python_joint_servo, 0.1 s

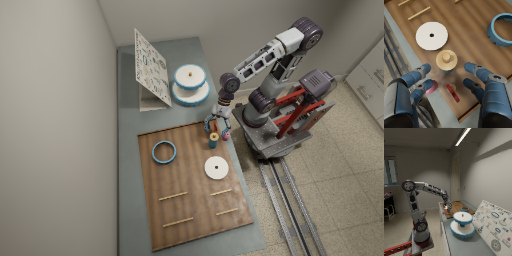R joints -2 -15 131 31 44 28, 700 103 108, 37 37 -85, 71 -70 0, 64, tips 18 -40 146, 18 40 146, -18 40 147, -18 -39 147. Torso joints 207. Base. Camera 1014 509 1001, -20 -46 -87, -91 42 -1
arm.servo_j([-0.033, -0.260, 2.278, 0.540, 0.774, 0.486])
arm.gripper.move(0.064)
arm.move_thumb(0.018, -0.040, 0.146)
arm.move_index(0.018, 0.040, 0.146)
arm.move_middle(-0.018, 0.040, 0.147)
arm.move_ring(-0.018, -0.039, 0.147)
torso.move(0.207)
base.move(0.000, 0.000, 0.000)

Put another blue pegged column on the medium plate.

arm.servo_j([-0.062, -0.215, 2.301, 0.570, 0.703, 0.465])
arm.move_ring(-0.018, -0.040, 0.147)
